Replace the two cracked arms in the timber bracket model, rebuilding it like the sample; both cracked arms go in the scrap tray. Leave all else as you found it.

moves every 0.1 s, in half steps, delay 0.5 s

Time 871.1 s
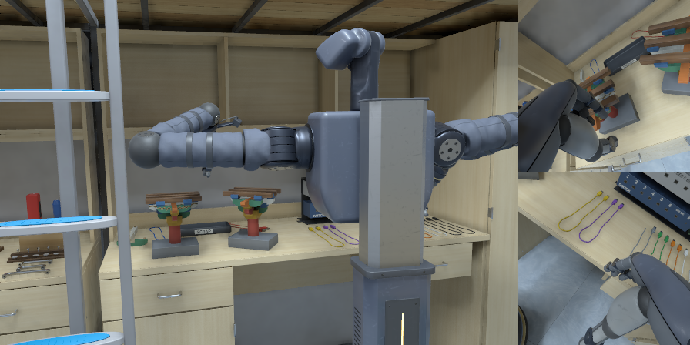C507 R634582620482596479461512591096t515488623i521606624m504606625r487607622l472604602e700504551 L452542612500600500538500407016t515475625i515431625m506456574r490460566l478461559e426516519

L463506519500504500500
L449508528500508500500
L430512538500510500500
L416516545500510500500
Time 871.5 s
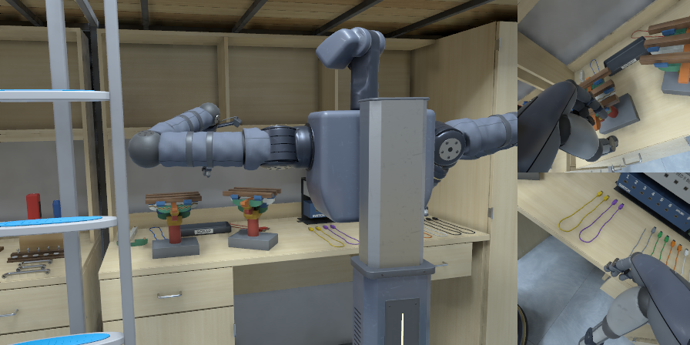C507 R634582620482596479461512591096t515488623i521606624m504606625r487607622l472604602e700504551 L451542612500600500538500407016t515475625i515431625m506456574r490460566l478461559e426516519

L411516548502510501500
L414516548502510501500
L428516539500510503500
L445516529500508503500
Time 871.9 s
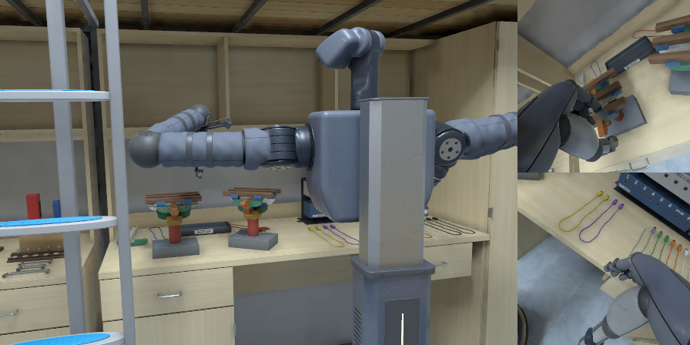C507 R634582620482596479461512591096t515488623i521606624m504606625r487607622l472604602e700504551 L440544618501600500533500406016t515475625i515431625m506456574r490460566l478461559e426517520

L469516516
L488516505
L497510500
L500504500
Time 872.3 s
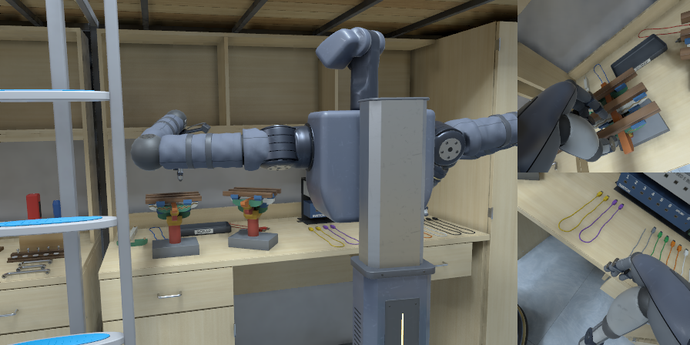C507 R634582620482596479461512591096t515488623i521606624m504606625r487607622l472604602e700504551 L423548627500600499526499403016t515475625i515431625m506456574r490460566l478461559e426519526

hold
hold
L501508498
L503520500
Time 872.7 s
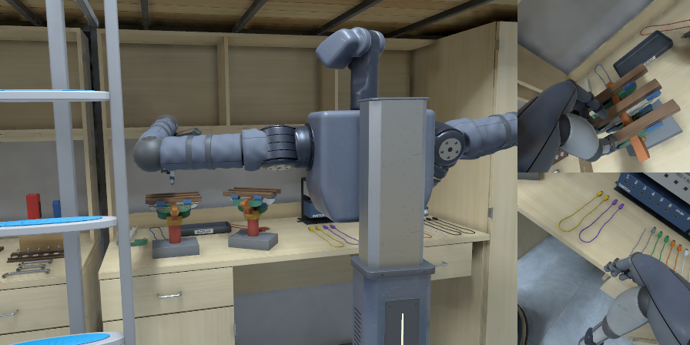C507 R634582620482596479461512591096t515488623i521606624m504606625r487607622l472604602e700504551 L418551630500600500524500403016t515475625i515431625m506456574r490460566l478461559e426520528

L503536500501502498500
L504548501
L503550500
L502544501t501494500i500504500
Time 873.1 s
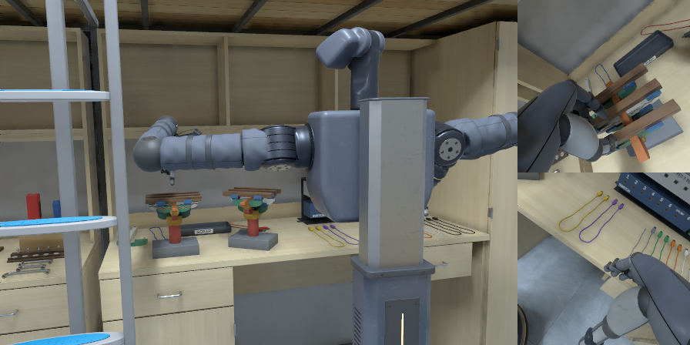C507 R634582620482596479461512591096t515488623i521606624m504606625r487607622l472604602e700504551 L419551630499600500524500403016t515475625i515431625m506456574r490460566l478461559e426520528

L500534500t500493500i500505500
L500524500i500505500
L500512500t500494500i500505500
Lt500494500i500505500
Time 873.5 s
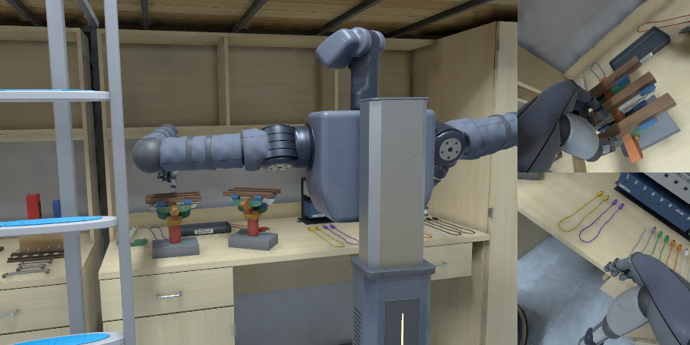C507 R634582620482596479461512591096t515488623i521606624m504606625r487607622l472604602e700504551 L419559630500600500523500403016t515475625i515431625m506456574r490460566l478461559e426521526

Lt500499500i500505500
Lt500496498i500504498m500500499r500500499
Lt501494498i501506498m500500497r500500497l501499498
Lt501490497i501506498
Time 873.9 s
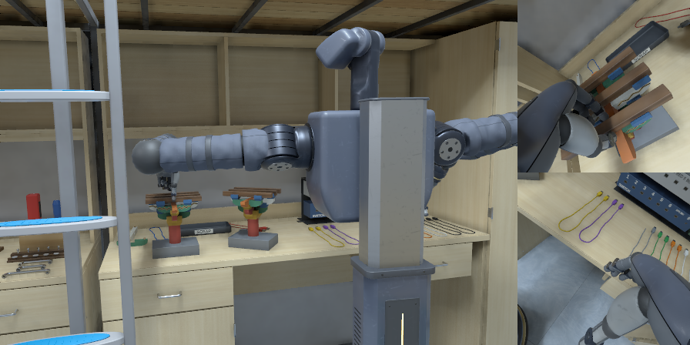C507 R634582620482596479461512591096t515488623i521606624m504606625r487607622l472604602e700504551 L419566630500600500523500403007t515468625i515436626m506456574r490460566l478461559e426522526

L500498500t501491498m500500497r500500497l501500497
L500490500m500500497r500500497l500500498
L500482500
L503470500t500493498i501507498m500500497r500499498l500499498
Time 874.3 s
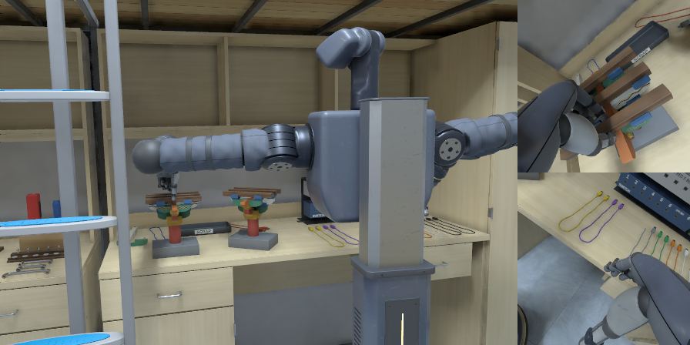C507 R634582620482596479461512591096t515488623i521606624m504606625r487607622l472604602e700504551 L419566630500600500523500403006t515468625i515438625m506456574r490460566l478461559e426522526

L511460499
L531458497498500499500
L555464493
L580478491
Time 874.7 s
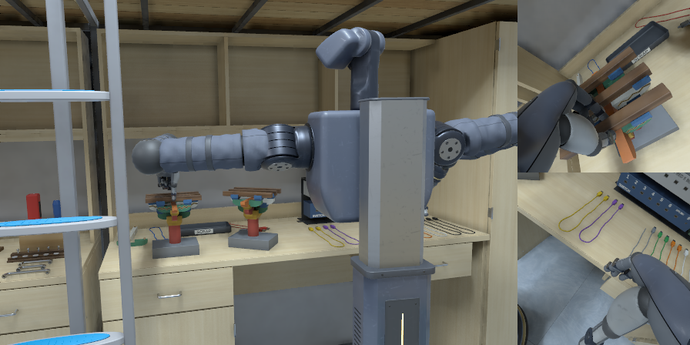C507 R634582620482596479461512591096t515488623i521606624m504606625r487607622l472604602e700504551 L419565630500600500523500403004t515466625i515438626m506456570r490460562l479461556e426521526

L597492489
L605500489
L605502489
L603502489e501502524
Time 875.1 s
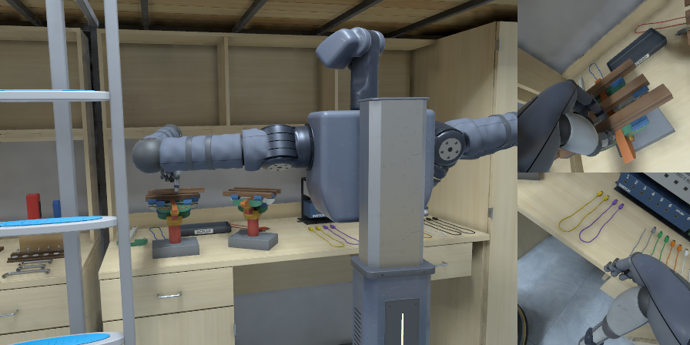C507 R634582620482596479461512591096t515488623i521606624m504606625r487607622l472604602e700504551 L424557629501600500523500403005t515466625i515438626m506456568r490459561l479460555e426521526

L597504489
L577520491
L552540494
L527556496
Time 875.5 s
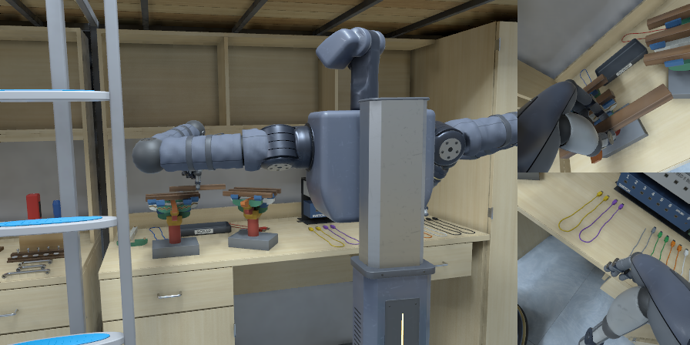C507 R634582620482596479461512591096t515488623i521606624m504606625r487607622l472604602e700504551 L444555627500600500523500403005t515466625i515438626m506456568r490459561l479460555e426521527

L508564499
L500566500
L500564500
L500564500
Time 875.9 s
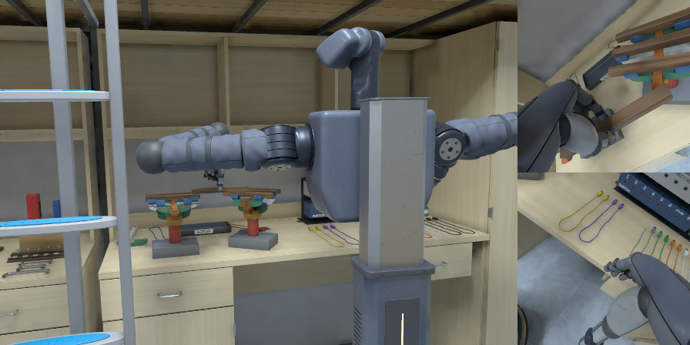C507 R634583620482596479461512591096t515488623i521606624m504606625r487607622l472604602e701504551 L464560625500600500523500403005t515466625i515438626m506456568r490459561l479460555e426523533

L500564500
L498566499
L498564499
L500564500
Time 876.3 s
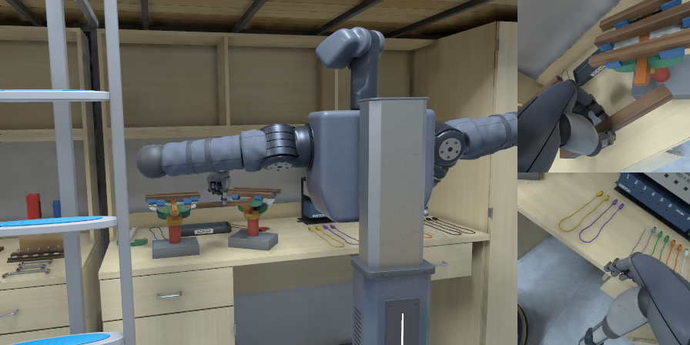C507 R634582620482596479461512591096t515488623i521606624m504606625r487607622l472604602e701504551 L465574625501600500523499403005t515466625i515438626m506456568r490459561l479460555e427526532

L500564500
L500566500e504514511
L500566500
L500562500
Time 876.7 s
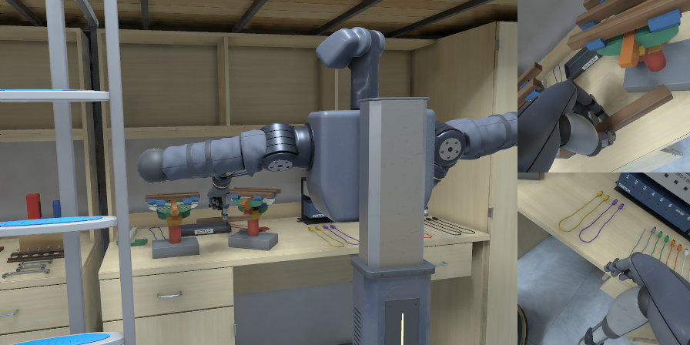C507 R634582620482596479461512591096t515488623i521606624m504606625r487607622l472604602e701504551 L465588625501600499523499403005t515466625i515438626m506456568r490459561l479460555e427529533

L500564497
L500554500
L500546500t501495499i501505499r500499499
L500532500t500498500i500502500r500500499
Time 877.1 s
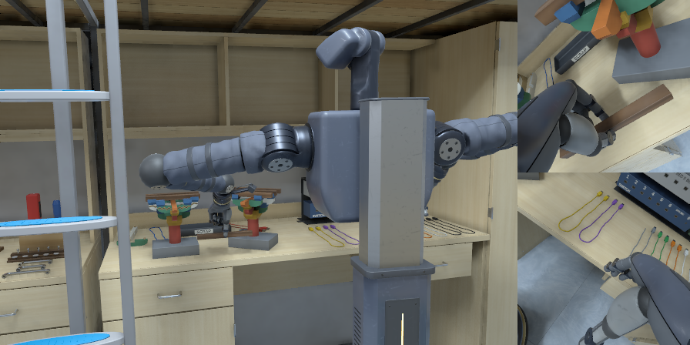C507 R634582620482596479461512591096t515488623i521606624m504606625r487607622l472604602e700504551 L465602625501600500523500403005t515466625i515438626m506456568r490459561l479460555e428533535

L500522500t500501500i500499500r500501500
L500510500t500502500i500498500r500500501
Lt500503500i500497500
Lt500504500i500495500
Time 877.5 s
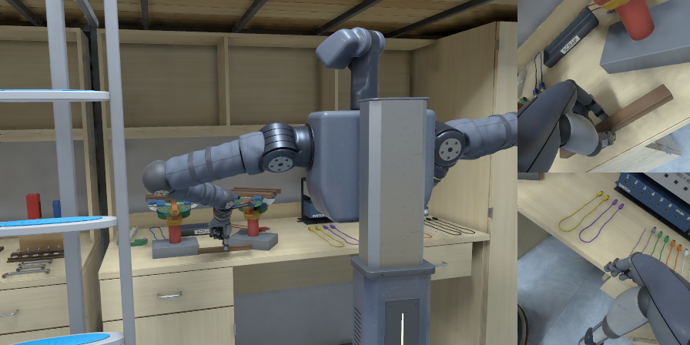C507 R634582620482596479461512591096t515488623i521606624m504606625r487607622l472604602e700504551 L465614625501600500523499403005t515466625i515438626m506456568r490459560l479460555e429538536

L500500500499500502500t500507500i499495500m500500502r500500502l500500502
Ll500501504
Lm500499503r500500502
Lm500500502r500500502
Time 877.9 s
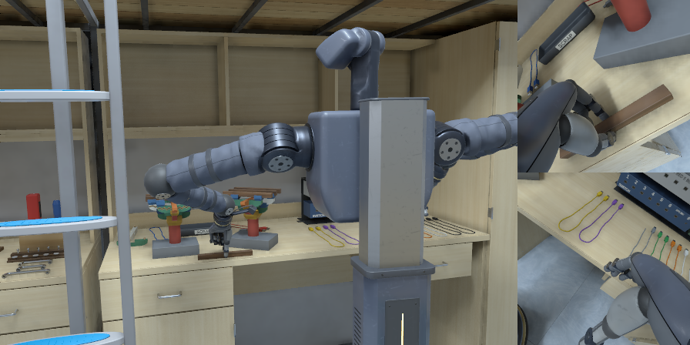C507 R634582620482596479461512591096t515488623i521606624m504606625r487607622l472604602e700504551 L465617625501600500523500403007t514468625i516436626m506456568r490460561l479460554e430539537

L498498499m500500502r500500502l500500502
L498490499m500500502r500500502
L500480500m500500502r500500502
L500468500m500500502l501500500
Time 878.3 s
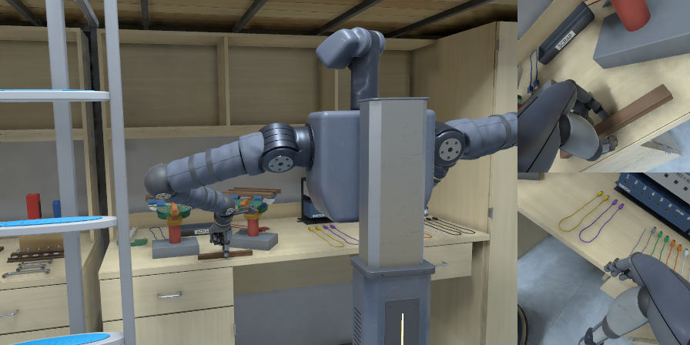C507 R634582620482596479461512591096t515488623i521606624m504606625r487607622l472604602e700504551 L465617625500600499523499403017t514475625i515431626m506456570r490459563l478461558e430539537

L500456500
L500436500m500500502
L500418500
L501402498
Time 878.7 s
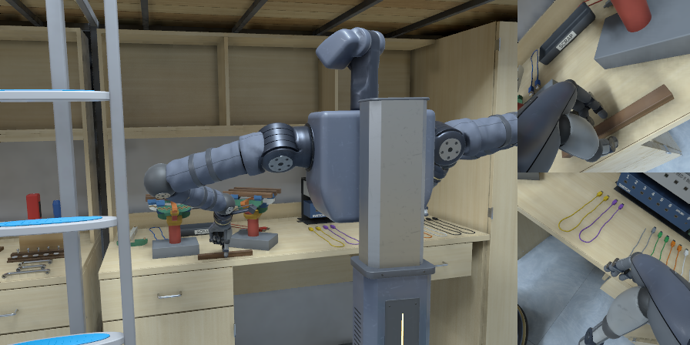C507 R634582620482596479461512591096t515488623i521606624m504606625r487607622l472604602e700504551 L465615625500600499523499403017t514476625i515430626m506456572r490459565l478461560e430538537

L502390501
L500386500
L500388500
L495388503
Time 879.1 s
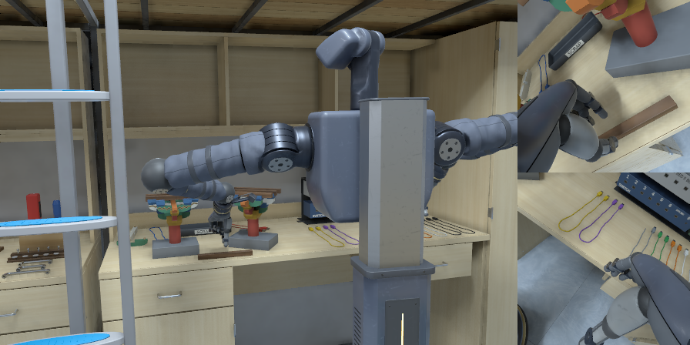C507 R634582620482596479461512591096t515488623i521606624m504606625r487607622l472604602e700504551 L465602625500600499523499403017t514476625i515430626m507456574r490459566l479461559e428534534

L486392507
L467406512e497474500
L445428519
L422458529
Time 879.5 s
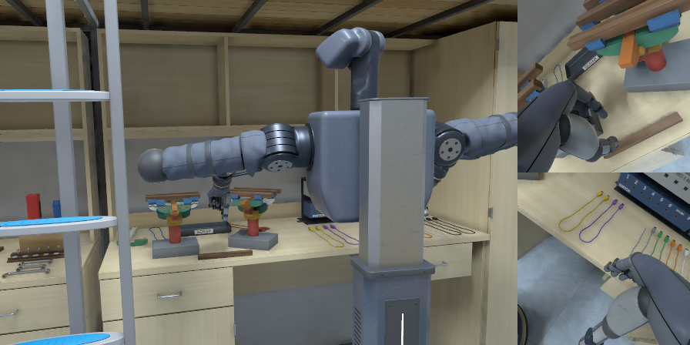C507 R634582620482596479461512591096t515488623i521606624m504606625r487607622l472604602e700504551 L465578625500600499523499403017t514476625i515430626m507456574r490459566l479461559e427527532

L405484533
L397498537
L394500540
L394498540
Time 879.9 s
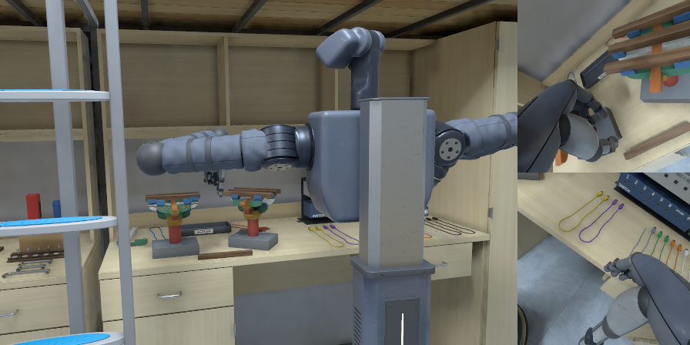C507 R634582620482596479461512591096t515488623i521606624m504606625r487607622l472604602e701504551 L458558627500600499523499403017t514476625i515430626m507456574r490459566l479461559e426522533

L400498536502498501500
L415502531
L433506525
L460512514502500501500
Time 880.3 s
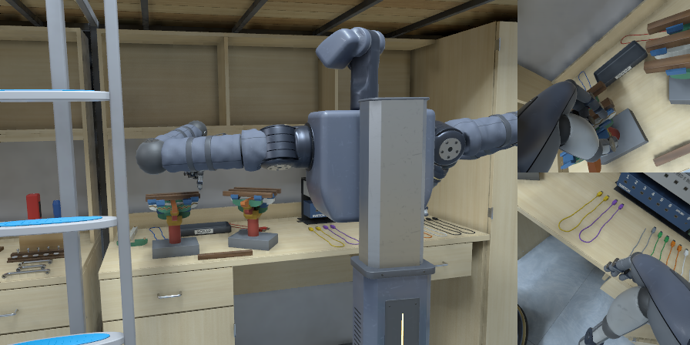C507 R634582620482596479461512591096t515488623i521606624m504606625r487607622l472604602e701504551 L440556634500600499523499403017t514476625i515430626m507456574r490459566l479461559e426522533

L483516504
L497512500
hold
hold
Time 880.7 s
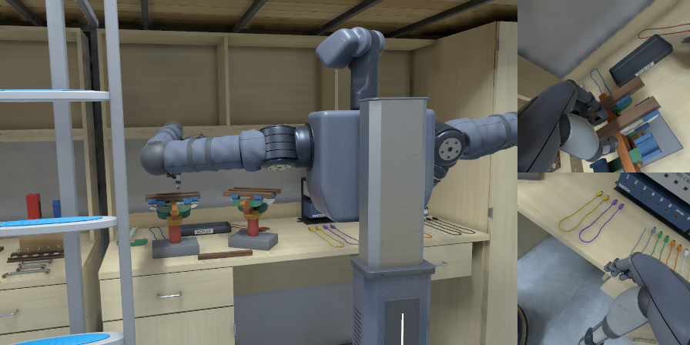C507 R634582620482596479461512591096t515488623i521606624m504606625r487607622l472604602e701504551 L418556642501600499524499403017t514476625i515430626m507456574r490459566l479461559e428524540

L502508501
L502516501
L500524500
L500530500502502501500t501494499i501506499
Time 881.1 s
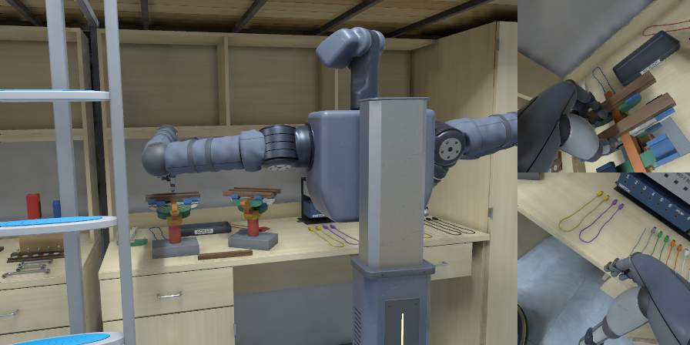C507 R634582620482596479461512591096t515488623i521606624m504606625r487607622l472604602e701504551 L416559642500600500524500403017t514476625i515430626m507456574r490459566l479461559e428525541

L500528500t501493499i501507499
L500520500500500500500
Lt500496500i500504500
Lt500497500i500503500
